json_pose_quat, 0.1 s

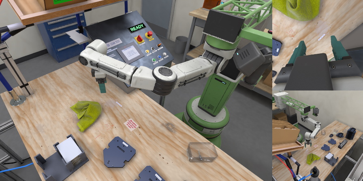R 790 -359 1093, 0 0 -100, -62 -79 0, 71. Camera 1117 239 1701, -50 -52 -70, -73 69 1
{"arm": {"position": [0.790, -0.359, 1.093], "rotation": [0.001, 0.945, -0.327, -0.001], "gripper": 0.071}}

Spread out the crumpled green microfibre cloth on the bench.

{"arm": {"position": [0.793, -0.361, 1.090], "rotation": [0.001, 0.945, -0.328, -0.001]}}
